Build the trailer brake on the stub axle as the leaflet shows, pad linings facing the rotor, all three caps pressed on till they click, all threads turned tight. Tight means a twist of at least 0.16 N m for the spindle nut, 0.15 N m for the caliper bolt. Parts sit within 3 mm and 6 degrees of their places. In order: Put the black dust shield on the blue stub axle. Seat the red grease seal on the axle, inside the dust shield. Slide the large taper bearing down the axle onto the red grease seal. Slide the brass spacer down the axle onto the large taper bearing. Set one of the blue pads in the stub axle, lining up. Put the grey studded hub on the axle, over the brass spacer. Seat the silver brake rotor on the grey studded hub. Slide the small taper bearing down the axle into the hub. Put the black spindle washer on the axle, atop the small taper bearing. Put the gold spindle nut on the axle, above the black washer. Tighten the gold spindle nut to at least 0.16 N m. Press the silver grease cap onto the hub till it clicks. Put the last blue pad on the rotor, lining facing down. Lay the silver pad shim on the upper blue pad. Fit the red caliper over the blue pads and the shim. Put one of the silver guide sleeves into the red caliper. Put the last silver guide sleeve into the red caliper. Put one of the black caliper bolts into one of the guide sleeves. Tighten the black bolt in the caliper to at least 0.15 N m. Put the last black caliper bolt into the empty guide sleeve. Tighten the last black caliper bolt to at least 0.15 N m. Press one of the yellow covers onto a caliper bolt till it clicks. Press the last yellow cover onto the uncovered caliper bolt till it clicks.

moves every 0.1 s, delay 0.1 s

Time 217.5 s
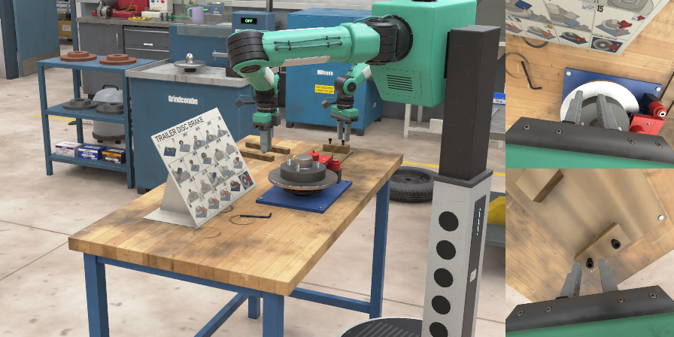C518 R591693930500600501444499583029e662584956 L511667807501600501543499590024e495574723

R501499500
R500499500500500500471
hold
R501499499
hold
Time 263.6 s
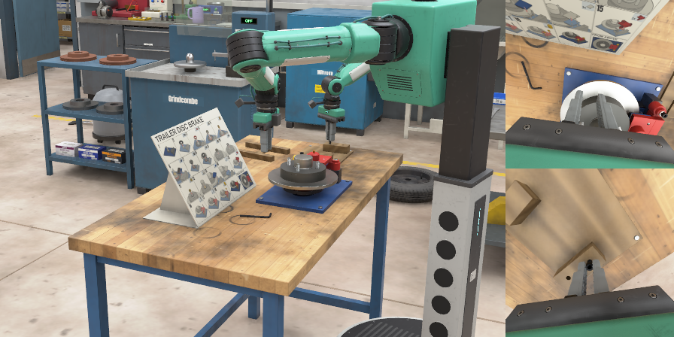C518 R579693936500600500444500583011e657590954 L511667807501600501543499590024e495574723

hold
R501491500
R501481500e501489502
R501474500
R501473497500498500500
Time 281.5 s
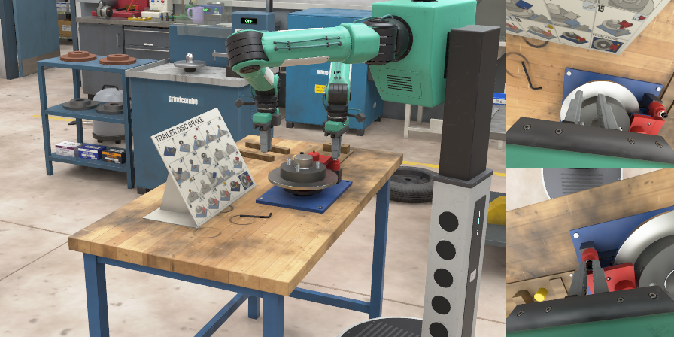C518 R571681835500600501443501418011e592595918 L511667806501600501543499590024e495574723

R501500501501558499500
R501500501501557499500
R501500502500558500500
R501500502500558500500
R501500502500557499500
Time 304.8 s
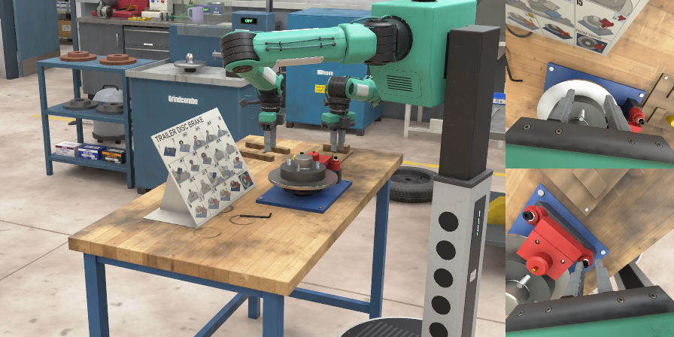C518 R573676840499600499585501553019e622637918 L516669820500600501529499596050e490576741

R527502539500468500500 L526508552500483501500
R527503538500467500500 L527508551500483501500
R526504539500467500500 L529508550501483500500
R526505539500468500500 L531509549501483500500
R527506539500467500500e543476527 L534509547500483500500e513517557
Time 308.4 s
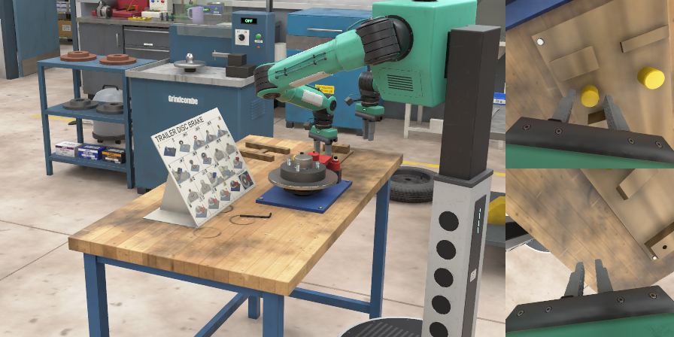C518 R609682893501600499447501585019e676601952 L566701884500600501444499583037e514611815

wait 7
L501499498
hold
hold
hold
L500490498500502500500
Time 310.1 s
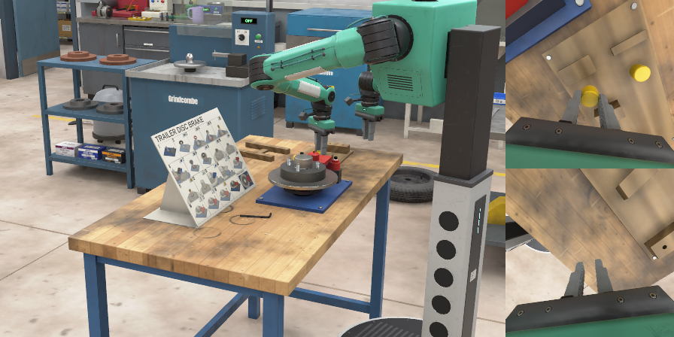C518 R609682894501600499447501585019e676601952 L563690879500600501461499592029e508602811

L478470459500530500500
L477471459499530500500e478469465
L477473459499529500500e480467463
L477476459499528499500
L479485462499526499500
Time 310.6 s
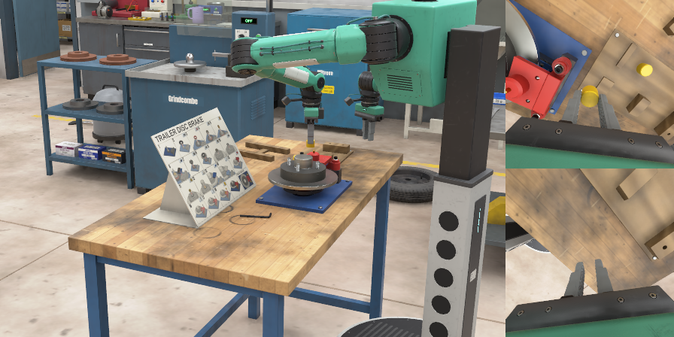C518 R609682893501600499447501585019e676601952 L551674859501600501514499599029e494586793

L483495469500521500500
L490506481500513500500
L496512493
L500510499
hold
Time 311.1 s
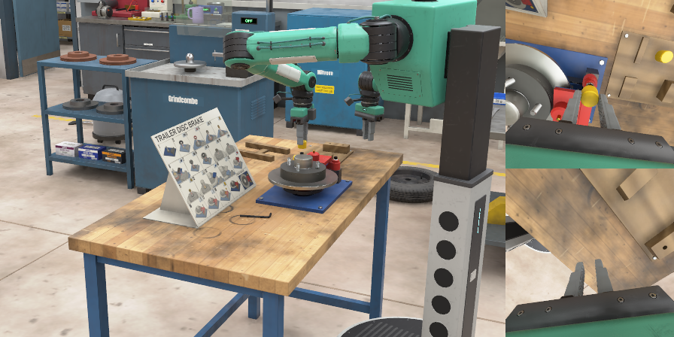C518 R609682893501600499447501585019e676601952 L544673846502600500543499590029e490582779

hold
hold
L501505497500500501500
L501511497501500502500
L501514498
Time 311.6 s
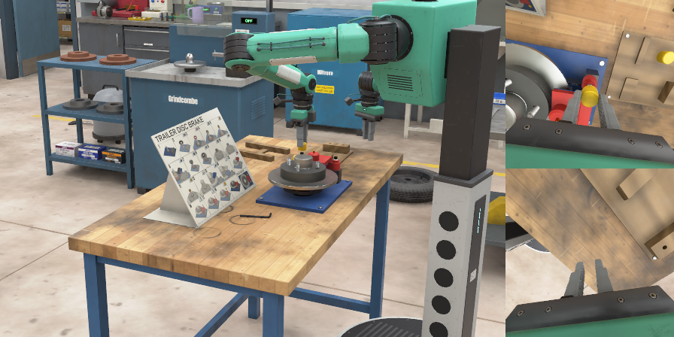C518 R609682893501600499447501585019e676601952 L544675846501600500543500590029e490583780

L501514499
L501512499
L501510499
L500508498
L501504498
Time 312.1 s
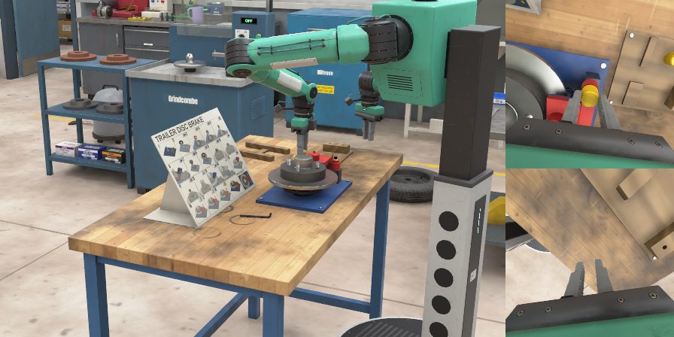C518 R609682893501600499447501585019e676601952 L544681846500600501543499590029e491587781

R500500499
hold
L501503498
L501499498
L501494498
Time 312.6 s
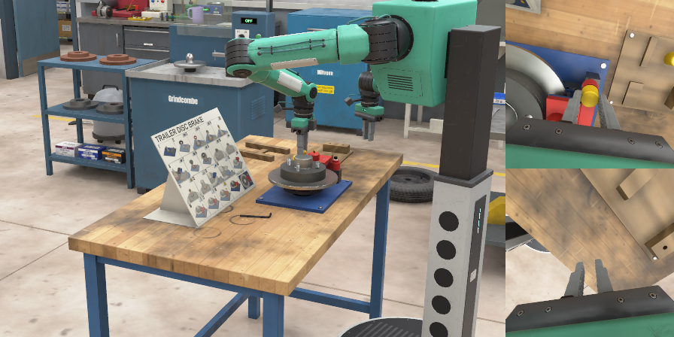C518 R609682893501600499447501585019e676601952 L544681846500600501543499590029e491587781

L501490498
L501487499
hold
hold
L500499499
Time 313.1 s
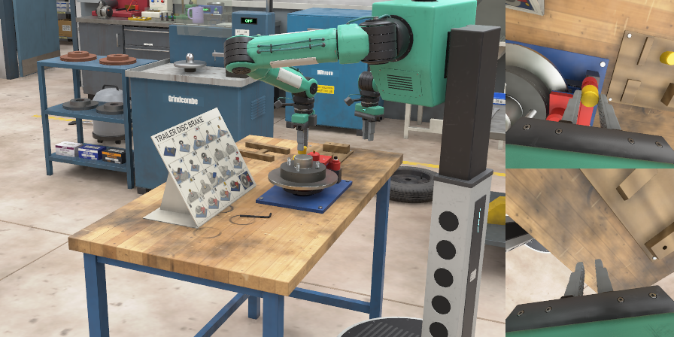C518 R609682893501600499447501585019e676601952 L544677846500600501543499590029e491585780

hold
hold
L500502498499500498500e500498501
L499505498499500497500
L498507499
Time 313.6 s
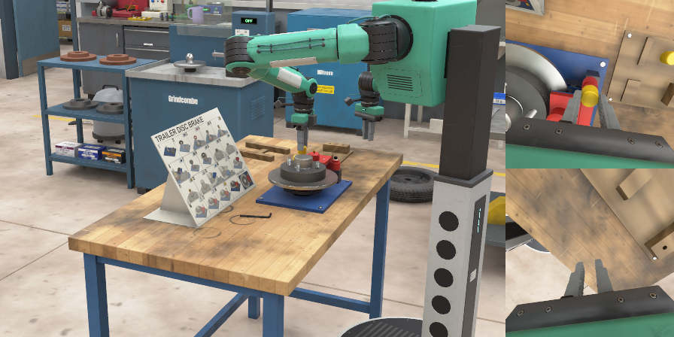C518 R609682893501600499447501585019e676601952 L544677845501600500543500590029e491584780

L499508498
L500508498
L500509498
L500507498
hold
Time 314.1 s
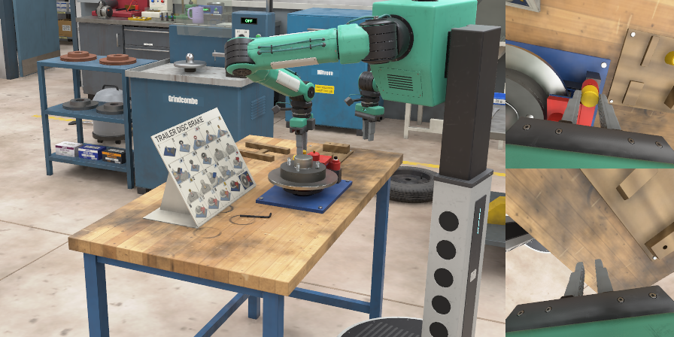C518 R609682893501600499447501585019e676601952 L544681846503600500543499590029e491586780

hold
L500499498
L500493498
L500489498
L500488498
L500492498
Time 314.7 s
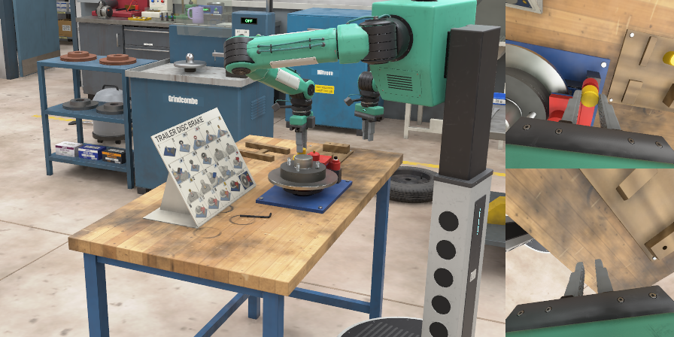C518 R609682893501600499447501585019e676601952 L543678845503600500543499590029e491585779

hold
L501499500
hold
hold
hold
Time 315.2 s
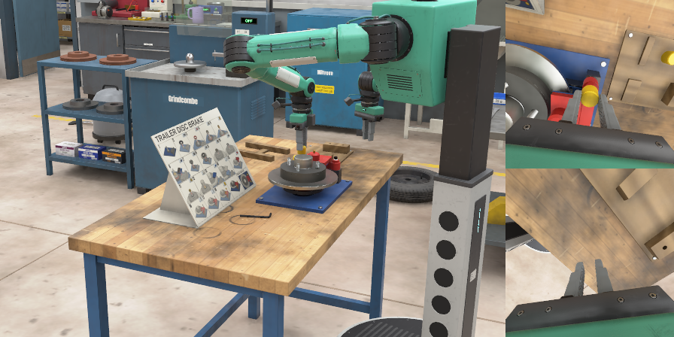C518 R609682893501600499447501585019e676601952 L543677845503600500543499590029e490584779

L503501499
L505504499
L504507500500500501500
L502509499
L502510498
L502510498
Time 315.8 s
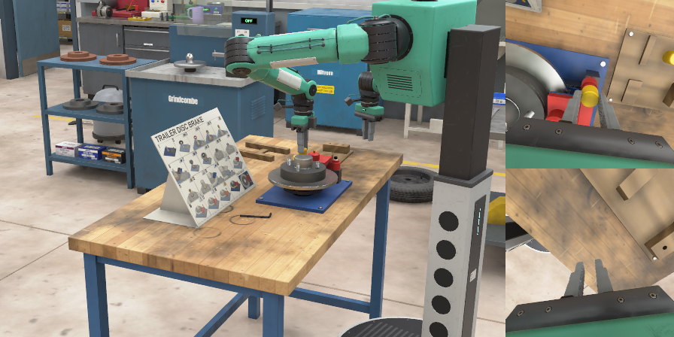C518 R609682893501600499447501585019e676601952 L544679846502600500543500590029e491586781

hold
L501510497
hold
L501509497
L501505498
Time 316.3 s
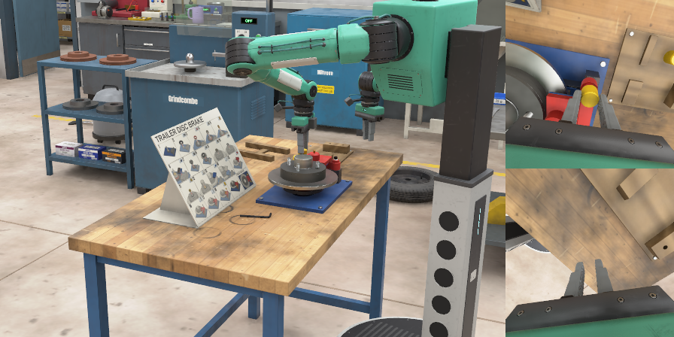C518 R609682893501600499447501585019e676601952 L544681846501600499543500590029e491587781

L503498498
L503492498
L502489498
L502488499
L501492499
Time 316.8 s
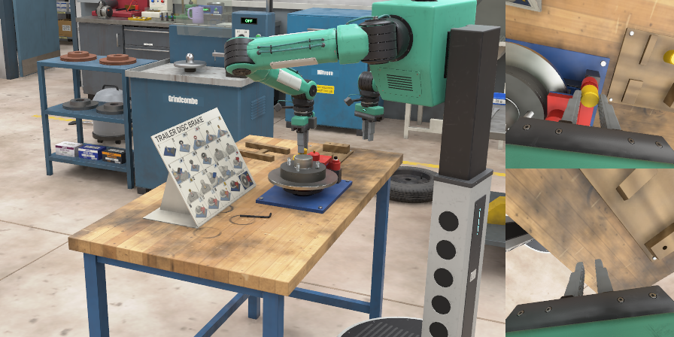C518 R609682893501600499447501585019e676601952 L545679846502600500543500590029e491586780

hold
hold
hold
hold
L499502498499500496500
L498505498498500493500
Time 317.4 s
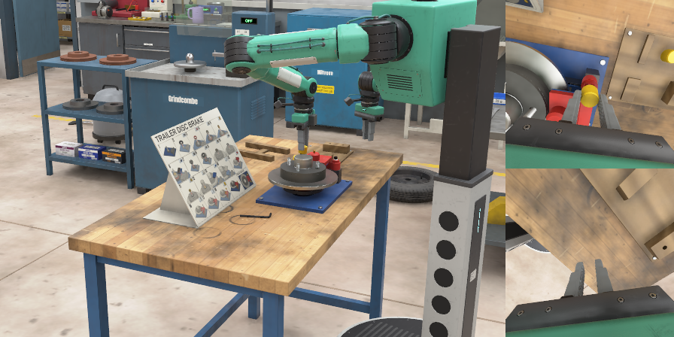C518 R609682893501600499447501585019e676601952 L545677846502600500543500590029e491585780

L499507499498500495500
L500509499499500498500e501504503
L501509499e501503504
L501508498
L501504498
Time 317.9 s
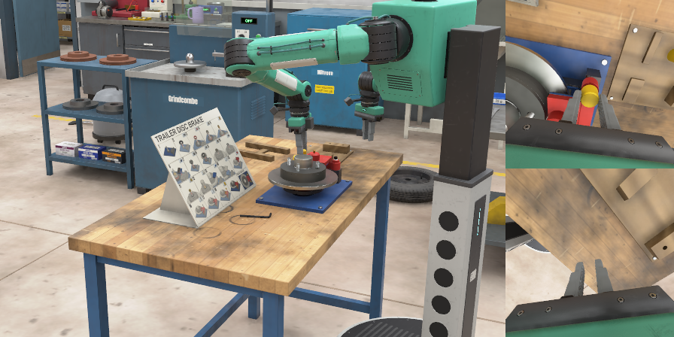C518 R609682893501600499447501585019e676601952 L544681846509600497543499590029e491587779

hold
hold
L501498498
L501493498
L501489498
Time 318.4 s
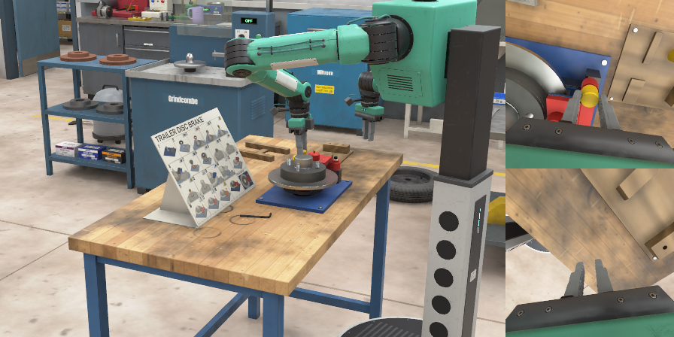C518 R609682893501600499447501585019e676601952 L544681846509600497543499590029e491587779

L501488499
L501492499
hold
hold
hold
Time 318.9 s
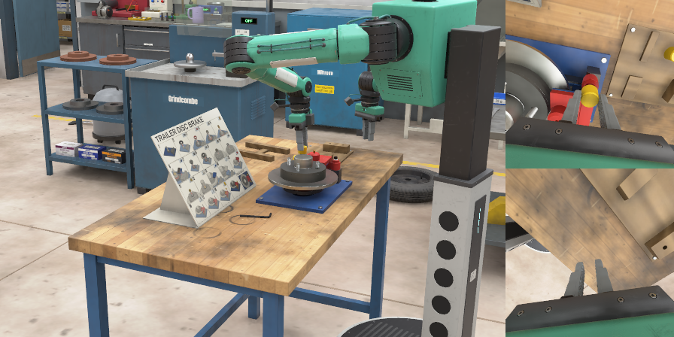C518 R609682893501600499447501585019e676601952 L544677845509600497543499590029e490585779

hold
L500505500
L500510500
L500512500
L500510500
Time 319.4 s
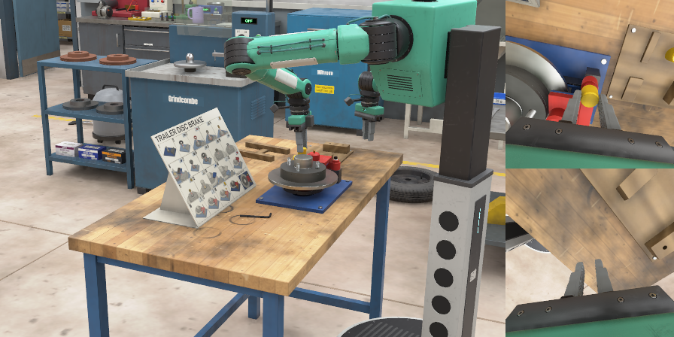C518 R609682893501600499447501585019e676601952 L544679846509600497543499590029e491586779

L500506499
hold
L500504499
hold
hold
L500499499
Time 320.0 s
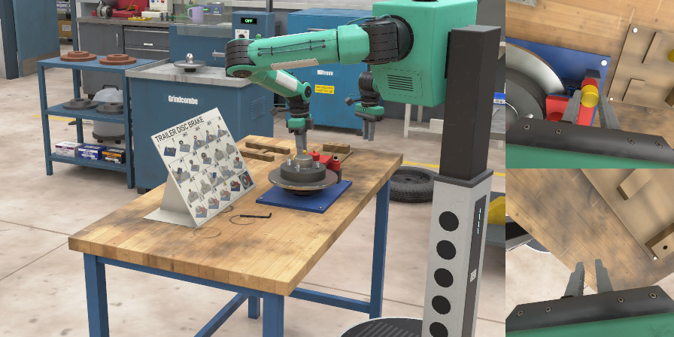C518 R609682893501600499447501585019e676601952 L544681846509600497543499590029e491587780

L500494499
L501490499
L501487499
L501491499
hold
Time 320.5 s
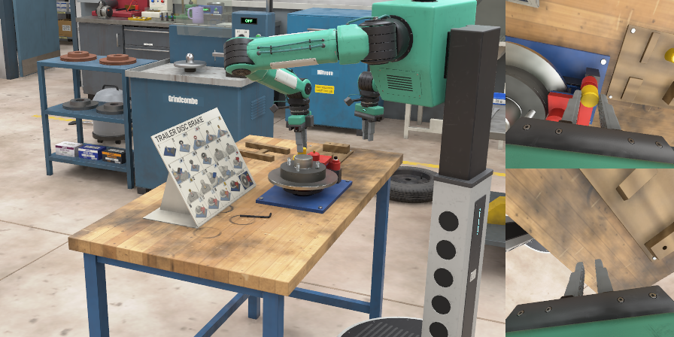C518 R609682893501600499447501585019e676601952 L544678846509600497543499590029e491586779

hold
hold
hold
L502502497
L503505495500500499500
L502507495
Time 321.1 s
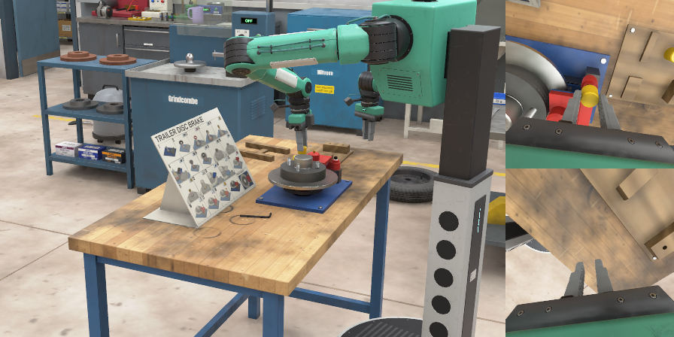C518 R609682893501600499447501585019e676601952 L544678846509600497543499590029e491585779

L501509497
L502509498
L502511498e502504506
Le502505505
L502510499
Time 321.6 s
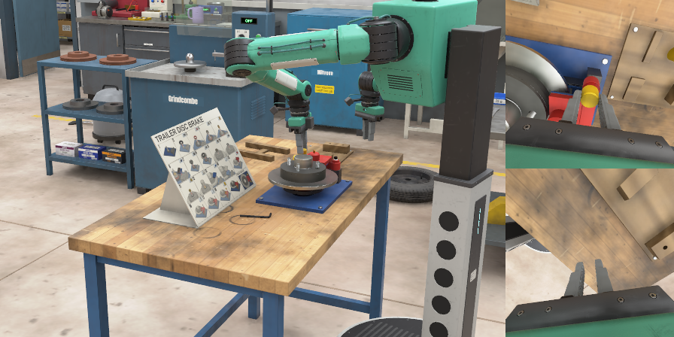C518 R609682893501600499447501585019e676601952 L544680845509600497543498590029e491586778

hold
hold
L502504499
L502498499
L502493499
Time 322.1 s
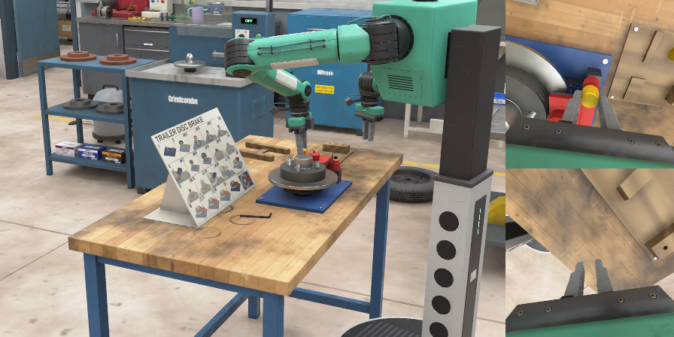C518 R609682893501600499447501585019e676601952 L544680845509600497543499590029e491586778

L502489499
L502490498
hold
hold
hold
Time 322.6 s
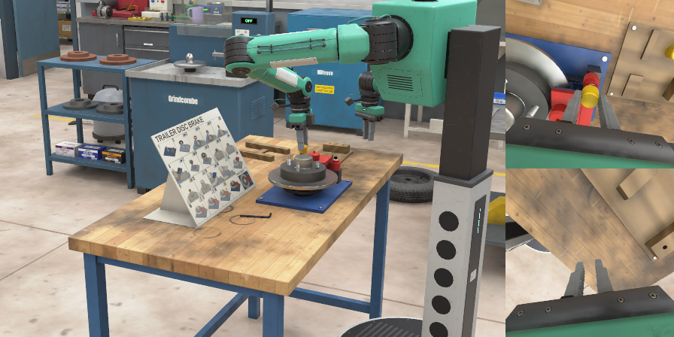C518 R609682893501600499447501585019e676601952 L545677845510599497543499590029e490585778

hold
hold
L500503500499500499500
L499507501499500497500
L499510501499500497500
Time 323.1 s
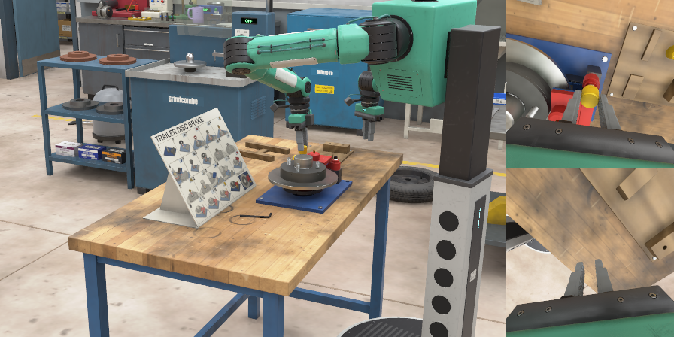C518 R609682893501600499447501585019e676601952 L544678845511599496543499590029e490585778

L500511499
L502513498
L503513498
hold
hold
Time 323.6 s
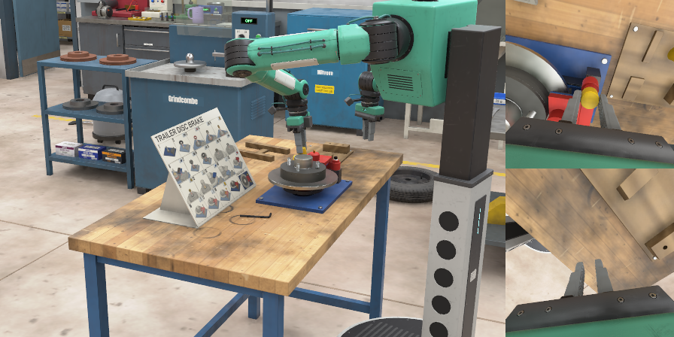C518 R609682893501600499447501585019e676601952 L544680846512599495543499590029e491587778

hold
L502505498
L502499498e500497502
L503493498
L503489498
L501491498
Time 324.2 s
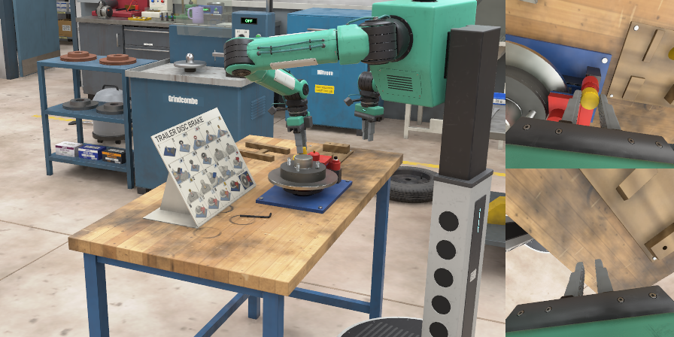C518 R609682894501600499447501585019e676602952 L544679846513599495543499590029e491586779

hold
hold
hold
hold
L501499499
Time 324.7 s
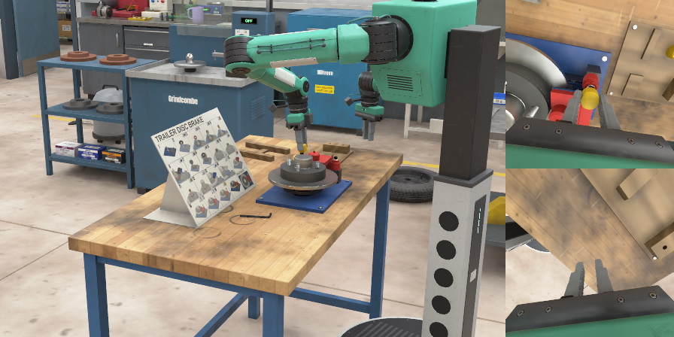C518 R609682893501600499447501585019e676601952 L544677845513599495543499590029e490585778

hold
L501499499
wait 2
L498501500503500506500
L497503500505500511500
L498506500504500509500
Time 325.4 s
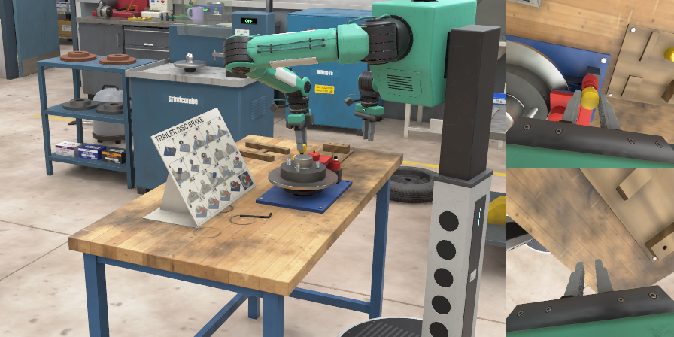C518 R609682893501600499447501585019e676601952 L544678846508600498543499590029e490584779

L500510500
L500512499500500501500
L500510499
L500505499
L500502499
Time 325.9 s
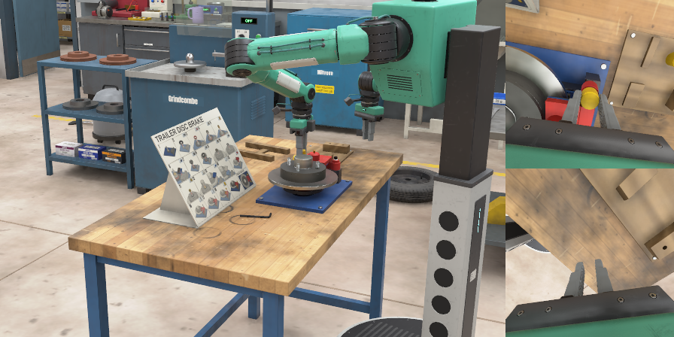C518 R609682893501600499447501585019e676601952 L543682846502600500543499590029e491587781

hold
hold
L500505499
L500508499
L500511499
L500514499
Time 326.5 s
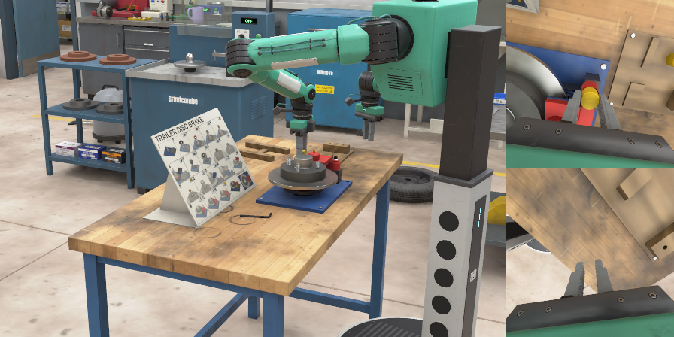C518 R609682893501600499447501585019e676601952 L544683846501600500543499590029e491587781

L499513499
hold
hold
L499507499
L499503499
L499499499
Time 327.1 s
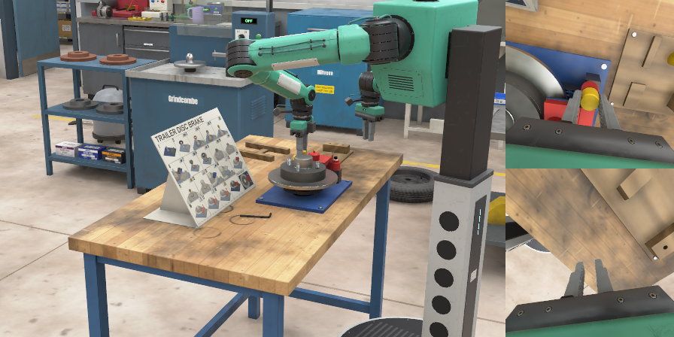C518 R609682893501600499447501585019e676601952 L544683846502600500543499590029e491588781

L499496499
L500495499
hold
hold
hold
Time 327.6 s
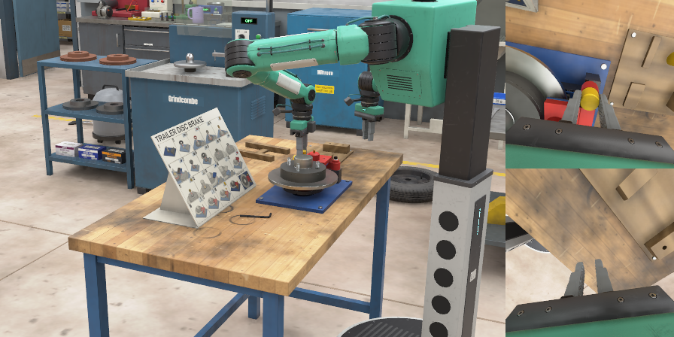C518 R609682893501600499447501585019e676601952 L544683846502600500543499590029e491588781

hold
L499499500
L499501500500500500510
L499500499500500500508
L500499499
hold
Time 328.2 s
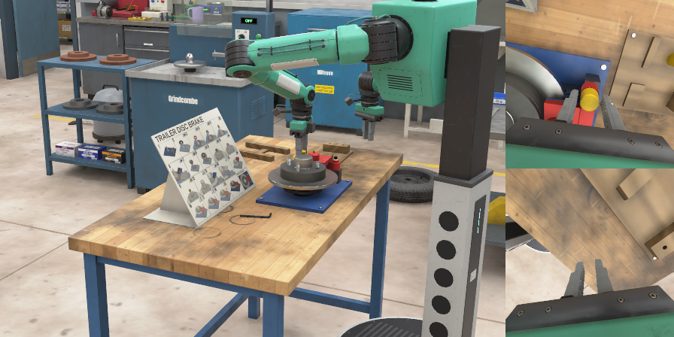C518 R609682893501600499447501585019e676601952 L543683846502600500543499590037e491588780

R499499499500500500531 L501499499
R491500499500501500500 L501491499
R479500500501502500500 L500483499
R466500500501503500500 L495477497e497483495
R456501501500504500500 L489477494
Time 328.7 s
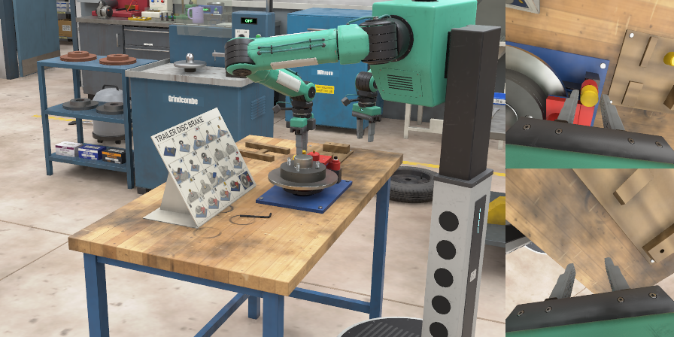C518 R605682894501600499448501586050e672602952 L543680846502600500543499590037e491586780

R450501501500504500500e455505495 L476479490
R448501501501505500500e454504494 L464482486
R447501501501505501500e455505491 L456485484501500501500
R448502501501505501500 L454489483
R448502501501505501500 L455492483
